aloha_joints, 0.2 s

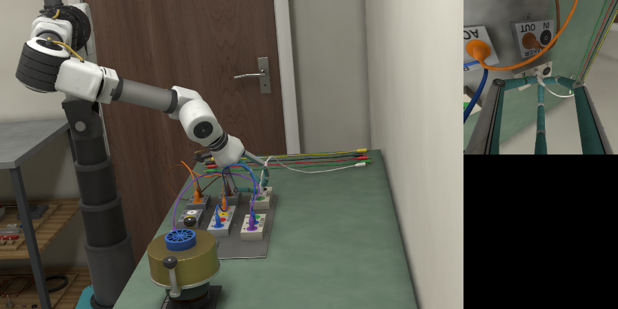R joints 75 85 -102 110 102 -30 -32, 530 -393 57, 44 45 -78, 57 53 63, 12, tips 0 -15 200, 9 7 199, -8 5 198. Torso joints 459. Base. Camera 517 -1955 664, -3 95 -31, 99 0 -11
[1.307, 1.475, -1.775, 1.915, 1.775, -0.517, -0.566, 0.07, 0.000, -0.015, 0.200, 0.009, 0.007, 0.199, -0.008, 0.005, 0.198, 0.459, 0.000, 0.000, 0.000]

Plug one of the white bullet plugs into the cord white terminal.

[1.288, 1.493, -1.807, 1.981, 1.545, -0.448, -0.288, 0.00, 0.000, -0.015, 0.200, 0.000, 0.001, 0.196, 0.001, 0.002, 0.195, 0.459, 0.000, 0.000, 0.000]
